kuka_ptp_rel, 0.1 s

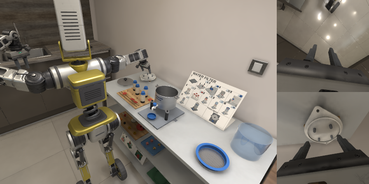R joints 101 83 -130 52 -94 52 -123, 332 -774 99, 7 -43 -90, 98 18 -1, 90. L joints 115 56 -89 104 -70 108 -98, 401 255 354, 0 0 -100, -50 86 0, 40. Torso joints 415. Base. Camera -807 232 767, 67 -53 -53, -61 -79 3

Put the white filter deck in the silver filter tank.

R: PTP_REL {A1 -2.43, A2 -0.50, A3 1.19, A4 -0.67, A5 0.75, A6 -0.95, A7 -0.02}
L: PTP_REL {A1 -0.02, A2 -0.04, A3 -0.02, A4 -0.07, A5 -0.02, A6 0.00, A7 -0.04}
